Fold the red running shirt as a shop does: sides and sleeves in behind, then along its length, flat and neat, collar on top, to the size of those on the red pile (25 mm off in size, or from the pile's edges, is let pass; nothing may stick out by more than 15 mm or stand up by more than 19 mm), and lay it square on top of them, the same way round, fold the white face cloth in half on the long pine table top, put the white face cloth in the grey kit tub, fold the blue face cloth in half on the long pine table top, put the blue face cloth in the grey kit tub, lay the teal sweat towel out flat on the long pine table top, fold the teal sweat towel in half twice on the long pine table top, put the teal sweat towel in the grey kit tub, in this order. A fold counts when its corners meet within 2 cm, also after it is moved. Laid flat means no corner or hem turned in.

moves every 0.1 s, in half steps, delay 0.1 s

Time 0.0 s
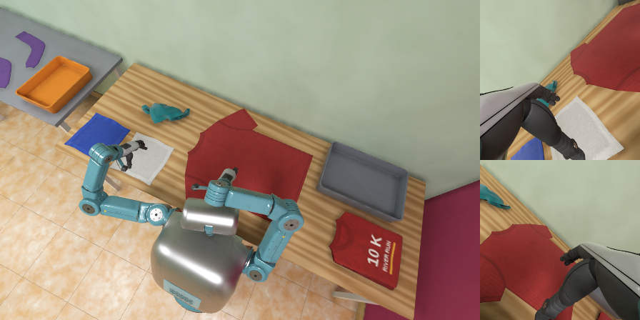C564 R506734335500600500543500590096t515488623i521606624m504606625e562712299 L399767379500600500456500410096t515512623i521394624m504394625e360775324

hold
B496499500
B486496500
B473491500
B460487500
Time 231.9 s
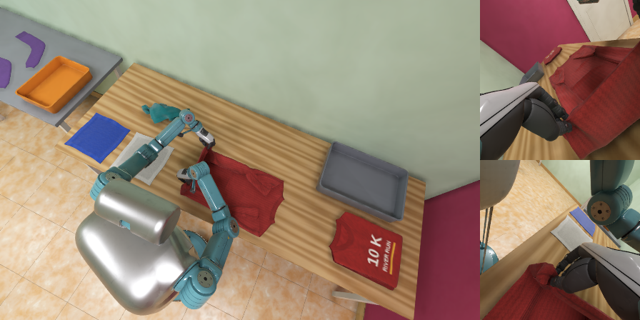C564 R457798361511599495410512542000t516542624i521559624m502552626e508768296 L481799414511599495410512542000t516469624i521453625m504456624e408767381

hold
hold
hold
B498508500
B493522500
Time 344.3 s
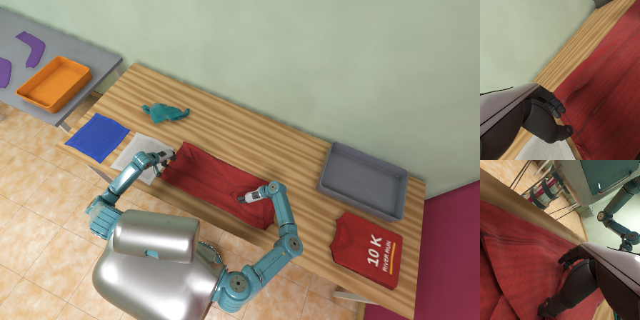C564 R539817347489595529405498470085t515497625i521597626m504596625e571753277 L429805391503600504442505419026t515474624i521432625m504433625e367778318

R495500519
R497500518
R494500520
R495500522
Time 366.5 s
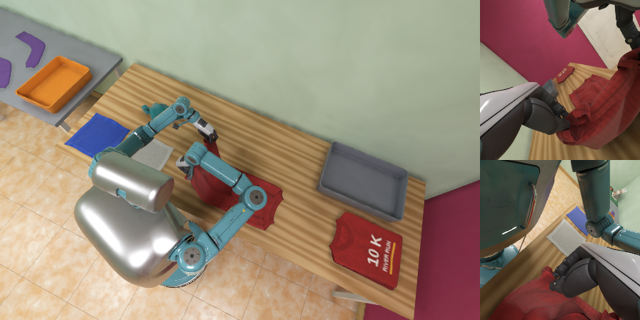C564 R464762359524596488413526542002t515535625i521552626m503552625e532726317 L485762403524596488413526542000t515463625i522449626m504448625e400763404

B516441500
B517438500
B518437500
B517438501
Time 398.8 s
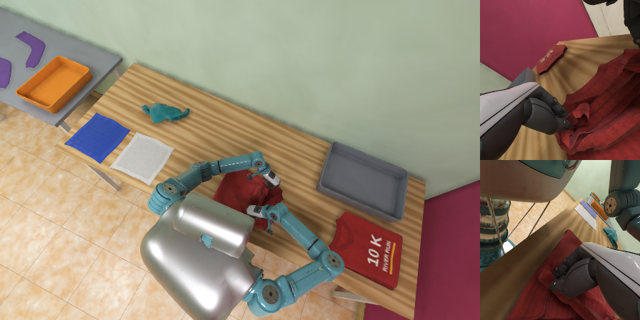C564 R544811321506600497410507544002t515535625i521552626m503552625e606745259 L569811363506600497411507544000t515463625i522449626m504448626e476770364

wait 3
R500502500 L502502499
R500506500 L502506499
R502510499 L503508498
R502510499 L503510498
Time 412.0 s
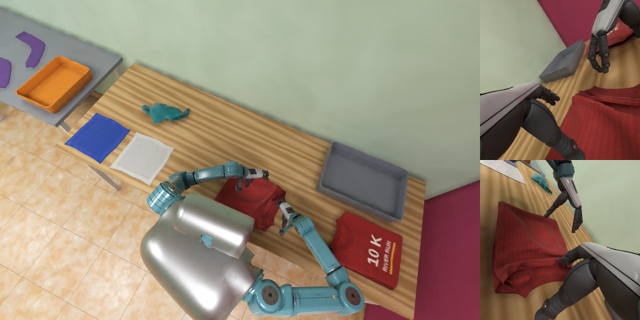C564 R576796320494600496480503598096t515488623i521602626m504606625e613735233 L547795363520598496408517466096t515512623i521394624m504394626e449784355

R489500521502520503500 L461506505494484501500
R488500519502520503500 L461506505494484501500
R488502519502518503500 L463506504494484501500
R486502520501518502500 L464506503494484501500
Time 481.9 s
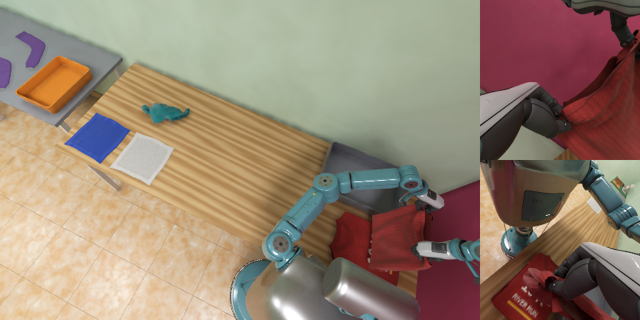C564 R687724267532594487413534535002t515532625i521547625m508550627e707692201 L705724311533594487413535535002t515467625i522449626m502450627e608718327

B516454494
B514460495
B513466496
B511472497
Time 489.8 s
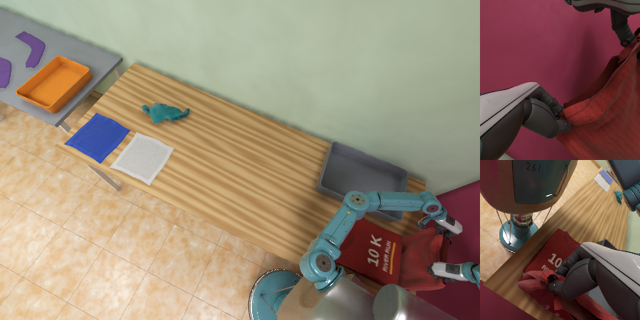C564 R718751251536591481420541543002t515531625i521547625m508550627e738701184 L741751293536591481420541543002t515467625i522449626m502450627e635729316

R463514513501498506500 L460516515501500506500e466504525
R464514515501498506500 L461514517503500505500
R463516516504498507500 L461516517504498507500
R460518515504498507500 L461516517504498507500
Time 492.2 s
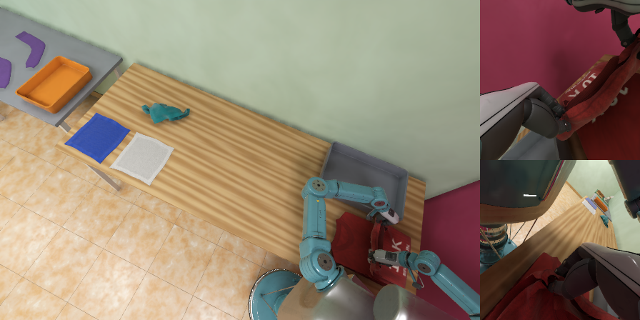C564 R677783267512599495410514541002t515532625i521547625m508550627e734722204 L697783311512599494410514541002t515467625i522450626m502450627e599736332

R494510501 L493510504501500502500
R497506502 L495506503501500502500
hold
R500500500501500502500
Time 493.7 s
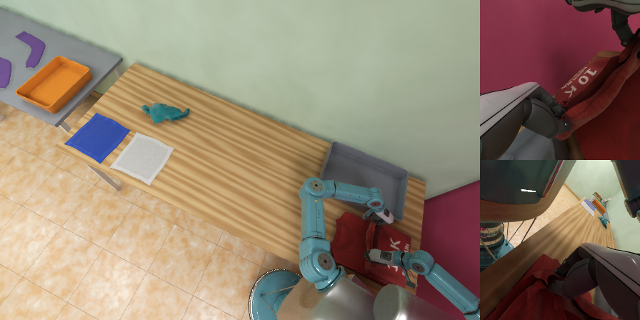C564 R674787268510599496409511541002t515532625i521547625m508550627e733726206 L694787312510599496409511541002t515467625i522450626m502450627e597737332

R479524508503498505500 L480524510503498505500
R481524507503500505500 L481524507503498505500
R483522506503500505500 L481524507503500505500
R484522508503500505500 L483522506503500505500
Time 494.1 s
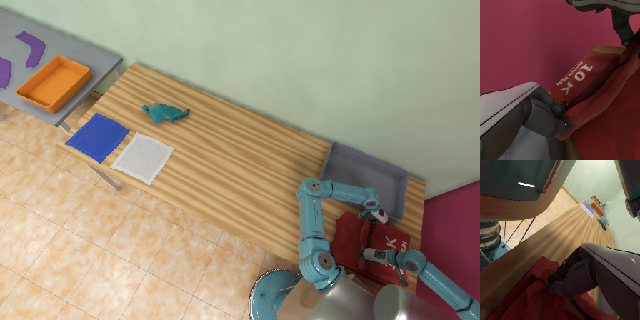C564 R670792270507600497409507540002t515532625i521547625m508550627e731730207 L690792314507600497409507540002t515467625i522450626m502451627e595738332

R484522508503500505500 L484522508502500503500e492498502
R483522506e494512509 L484522508500500504500
R484520505502500503500e492510510 L485520507500500504500
R487520506502500503500 L486520504502500503500
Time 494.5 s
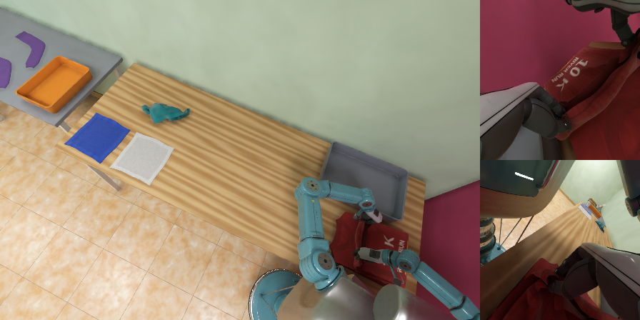C564 R667796272503600499409503541002t515532625i521547625m508550627e730734209 L686796315504600499409504540002t515467625i522450626m502451627e593738332

R489518505502500503500 L489516505502500503500
R490514503502500503500 L490514503502500503500
R494508501 L493510504
R496506500 L497506502
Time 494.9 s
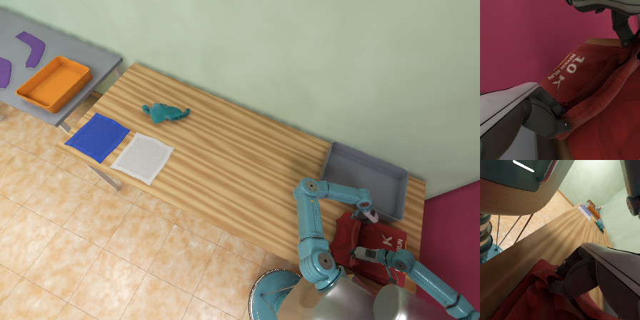C564 R664801273501600500409501541002t515532625i521547625m508550627e728737210 L683801316501600500409501541002t515467625i522450626m502451627e592739332

hold
hold
hold
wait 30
R498500501499500498500 L498500501499500498500
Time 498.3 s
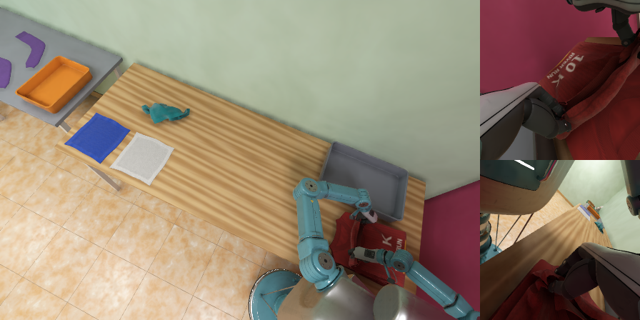C564 R663801273501600500409500541002t515532625i521547625m508550627e728737210 L683801316500600500409500540002t515467625i522450626m502451627e592739332

R495500503497502495500 L497500499497502495500
R493500504496502493500 L497500499496502493500
R489502505494504490500 L496502500494504490500
R487502506494504487500 L497502502493506485500
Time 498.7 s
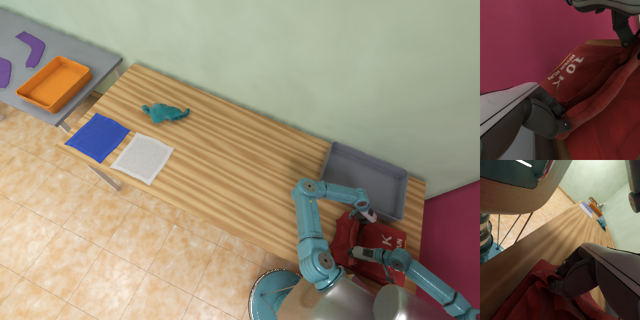C564 R662802273504600498409505542002t515532625i521547625m508550627e727736212 L682801316504600498409505542002t515467625i522450626m502451627e590740332

R487502506493506485500 L496504500493506485500
R488504503493506485500 L496502500493504485500
R489502505493506485500 L496504500493504485500
R489504505493504485500 L497504502492506484500
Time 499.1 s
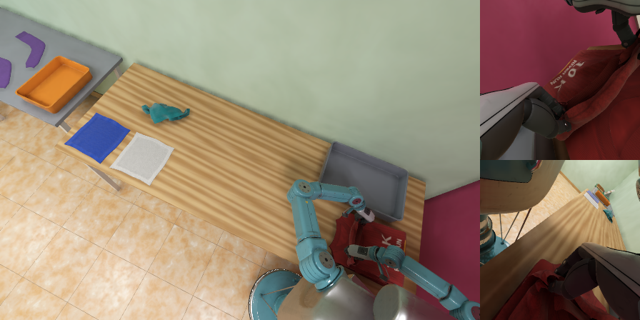C564 R660802274515599493412517545002t515532625i521547625m508550627e723732218 L682802316515599492412517544001t515467625i522450626m502451627e586743331

R489504505492502484500 L495506503490504483500
R490506503490502480500 L492506502489500481500
R490506503488500479500 L492508502489500478500
R489508505488500479500e460504534 L490510503489500478500
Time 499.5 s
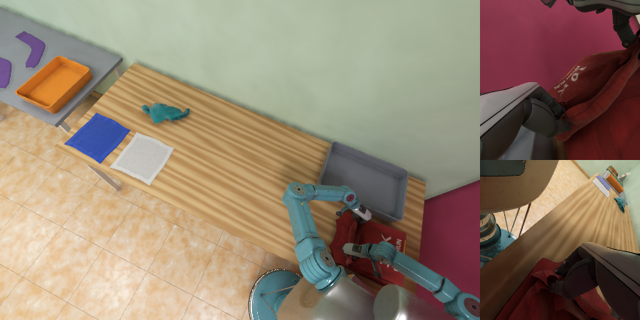C564 R659803274527595486416531545002t515532625i521547625m508550627e717729225 L681803316527595485416531544001t515467625i522450626m502450627e581747329

R490510503489500478500e463522525 L490510503489500478500
R490510503490500480500e462526523 L490512503490500480500
R492508502491500482500e466520521 L492510502491500482500
R495508503493500485500e471514518 L495508503492500486500
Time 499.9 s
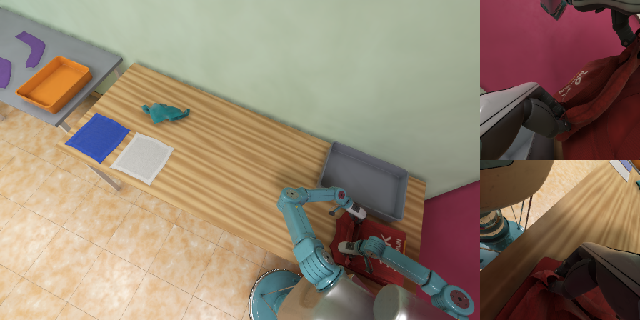C564 R657805275541589478422546542002t515532625i521547625m508550627e709732231 L680805317541589478422546542001t515466625i522450626m502450627e576754326

R497506502495500491500e480514510 L497506502495500491500
R498502501497500495500e489512505 L498504501497500495500
Re494508501 L497504499498500497500
hold
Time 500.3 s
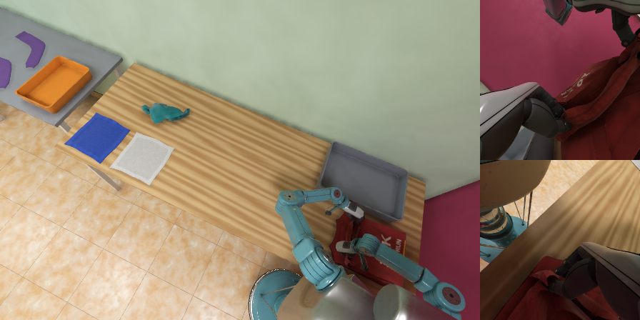C564 R657806275546585475425553540001t515532625i521547625m508550627e705735233 L679806317546585475425552540001t515466625i522450626m502450627e575758323

hold
R500502500 L500500500
hold
hold
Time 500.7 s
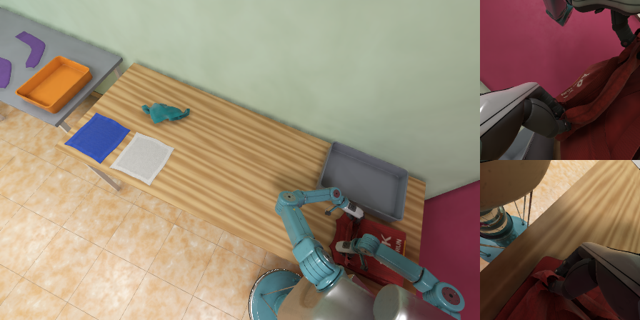C564 R657806275547585475425553540001t515532625i521547625m508550627e705735233 L679806317547585475425553540001t515466625i522450626m502450627e575759323

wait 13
R498500501499500498500
Re494512501 L500502500499500498500
R497502502498500497500 L500502500497500495500
R494502501496500493500e484516505 L498504501496498493500
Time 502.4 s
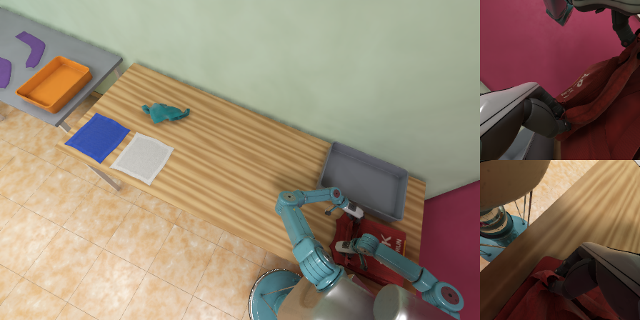C564 R657806275547584475425554540001t515532625i521547625m508550627e704736233 L679806317547585475425553540001t515466625i522450626m502450627e575759323

R492502502495500491500e477516509 L497504502497498490500
R490504503497500490500e476516510 L496504500495498489500
R492504502495500489500e473512509 L497504499494498490500
R492502502494500490500e473512509 L497504499495498491500
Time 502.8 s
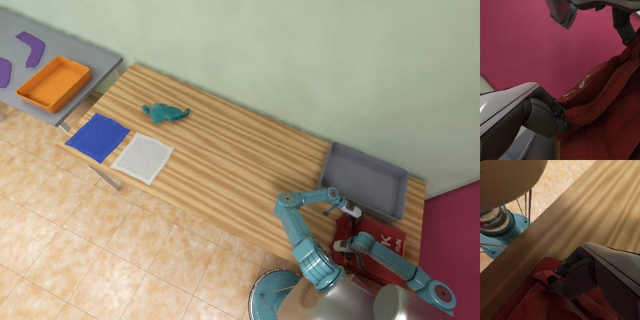C564 R656806276552581472429559538001t515532625i521547625m508550627e700739234 L679806318553581473428559537001t515466625i522450626m502450627e573762321

R493504504495500491500e473512509 L498504501497498490500
R490504503495500491500e472512508 L498506501495500489500
R490504503495500489500e470510509 L497506499494500490500
R492504502495500489500e470510509 L497504499494498490500e500524481
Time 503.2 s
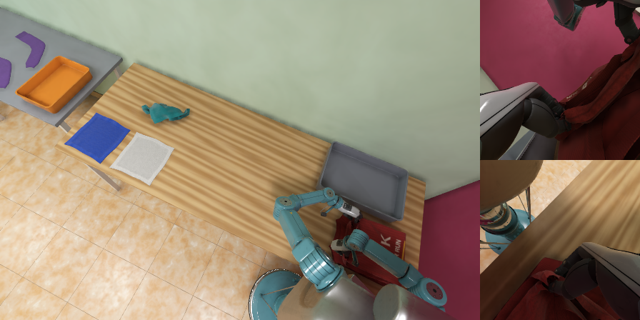C564 R654807276557576469433565536001t515532625i521547624m508550627e694742236 L678807317558576471433565534001t515466625i522450626m502450627e573765318

R495504503497500490500e475510506 L497504499495498491500
R495502503496500493500 L498504501496498493500e502522480
R494502501497500495500e482514501 L500502500497500495500e502520485
Re487518498 L500504500498500497500e503514489
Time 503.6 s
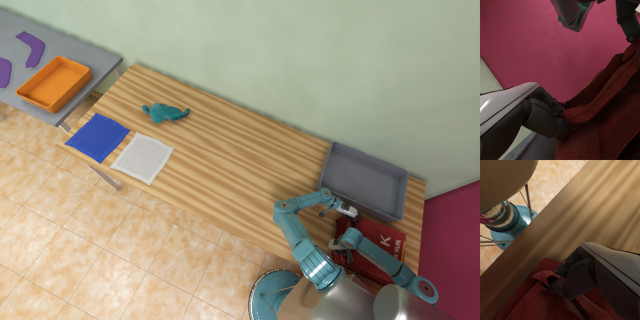C564 R653807277562571467438571533001t515531625i521547624m508549626e689744238 L678807318563571469436571531001t515466625i522450626m502450627e573769315

L500502500e501506495
R500500500
hold
hold
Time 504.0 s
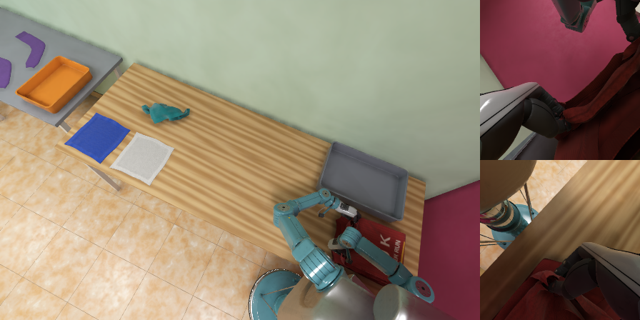C564 R653808277563570466439572533001t515532625i521547624m508549626e687746237 L678808317564570468438572531001t515466625i522450626m502450627e573771313

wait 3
R498500501e495508499
Re495510499
hold
hold
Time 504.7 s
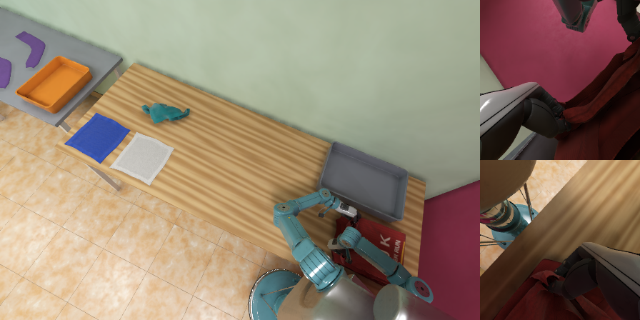C564 R653808277563570466439572533001t515532625i521547624m508549626e687747237 L678808317564570468438572531001t515466625i522450626m502450627e573771313

hold
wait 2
Rt503527490i498487494m497491495 Lt503473489i497516492m503508494
Rt501511496i500504500m497504498 Lt501490496i499498500m502495499
Rt501496499i500519501m498513499 Lt500507499i500485500m500484498
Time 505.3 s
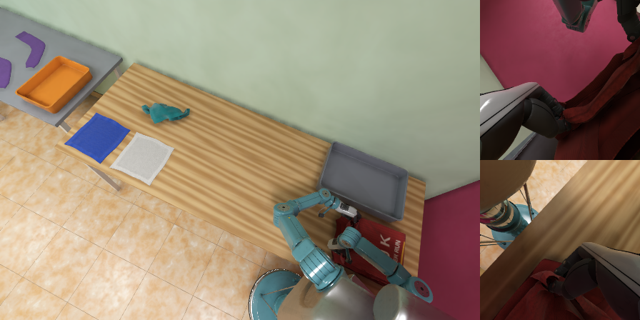C564 R653808277563570466439572533002t514531625i521547624m506550626e687747237 L678808317564570468438572531001t515466625i522450626m502450627e573771313

Rt501491500i500521501m500517500 Lt500512500i499482499m501485499
Rt501489500i499519499m500515499 Lt500514501i499482499m501485499
Rt500494501i500509500m500510500 Lt500508501i499491500m501493500
Rt500498500i500502500 Lt500502500i499498500
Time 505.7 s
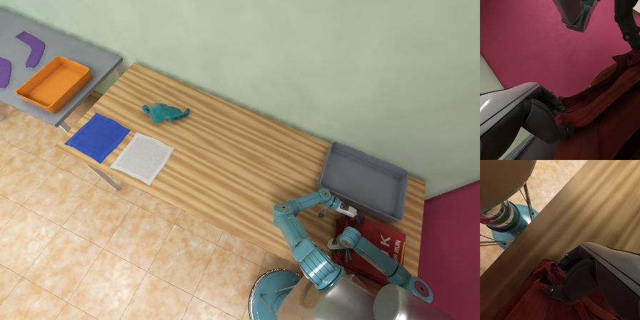C564 R652808277563570466439572533029t515524624i521570625m504566624e687747237 L678808317564569468438572530030t515476624i521430625m504431625e573771313

Rm500505501
Rm500505501 Li500501500
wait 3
Rm499504501
hold
hold
Rm500504501
hold
hold
R500502500
R498502501m500504501e496510498 L498500501501500502500
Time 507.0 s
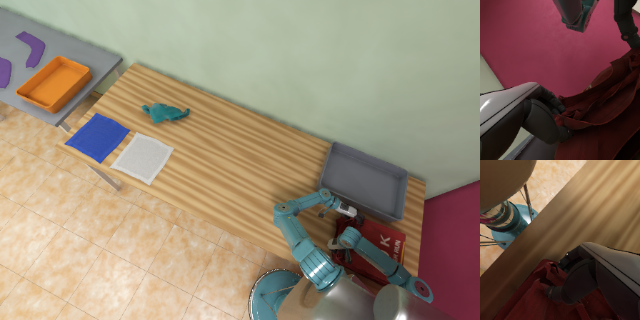C564 R652807277563570467438572533031t515523624i521570626m504570625e687747237 L678808317564569468438572530032t515477624i521430625m504430625e573771313

R497500502501500502500e497516495 L495500503
R493500504503500505500e498516492 L493500504502500503500
R490502503502500508500m500503501e500512493 L491500505504500507500
R489502505503500510500 L490500506505500509500
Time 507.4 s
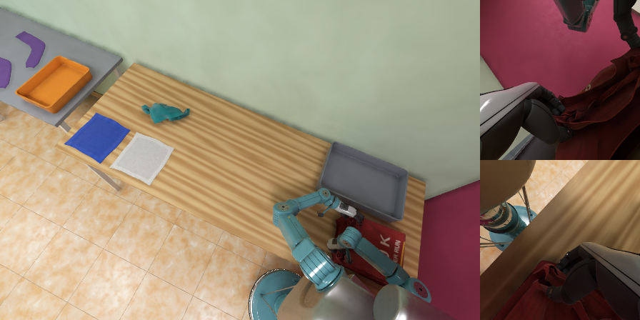C564 R651807278561572468437569534032t515523624i521570626m504572626e687750236 L677808318563571469436570531032t515477624i521430625m504430625e572770314

R487502506506500510500 L485500507503500510500
R486500508507500512500m500502501 L480500510505500511500
R484498508507500515500 L480500510506500510500
R484498508507500515500m500498499 L480498510507500512500
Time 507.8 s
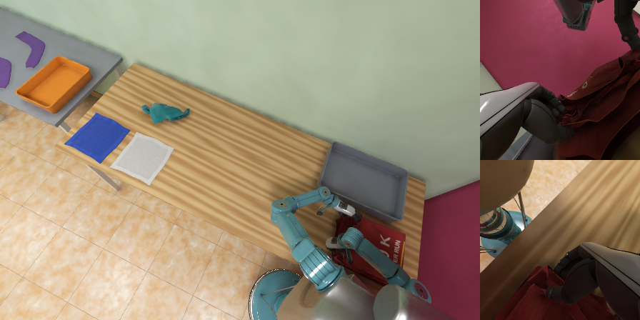C564 R648808279555578471431562537033t515523624i521570626m504573626e688751235 L673808320557577472431564534032t515477624i521430625m504430625e570767316

R484500508508500514500m500497499 L480498510506500513500
R484500508509500515500 L478498511506500513500
R484500508508500516500 L476500510507500515500
R485498509508500516500e515502493 L477498512507500515500
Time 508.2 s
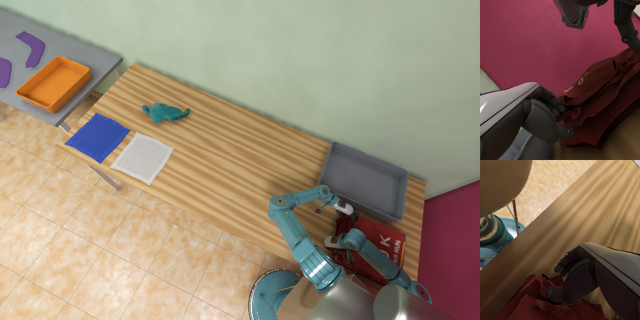C564 R644808281546585475425552540032t515523624i521570625m504570626e690753233 L669808322550583475425556536032t515477624i521430625m504430625e566762318

R485498509510500517500e516502492 L477498512507500515500
R485498507510500517500 L478500511507500515500
R485498507509500518500 L478498511508502514500
R485500507508500516500 L480498510508502514500
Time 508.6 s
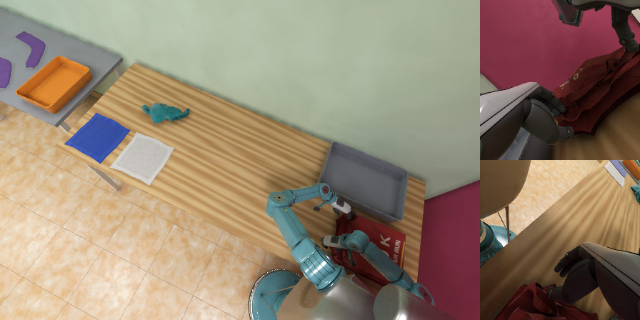C564 R641808283535592481419540543032t515523624i521570625m504570626e692754232 L664808324541589480420546539032t515477624i521430625m504430625e563757321

R485496507510502517500 L483494510508500516500
R487490506510504517500e519506489 L484490512508500516500
R488482503510504517500e522500489 L484482512508500516500
R486478504510504517500e524494493 L486478511509500518500
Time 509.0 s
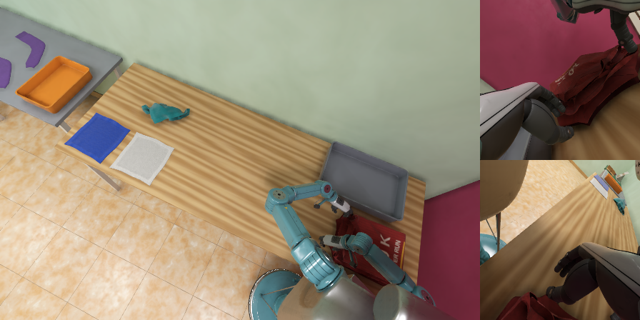C564 R637806284523596487416526547032t515523624i521570625m504570626e695757229 L659807327530594485416534542032t515477624i521430625m504430625e562751323

R489476505509504515500e522490494 L487474510508500516500
R490476503507502515500e520490495 L489476509507500515500
R492478502506502513500e516494495 L492478507505500511500
R494482501505502509500 L494482506503500510500
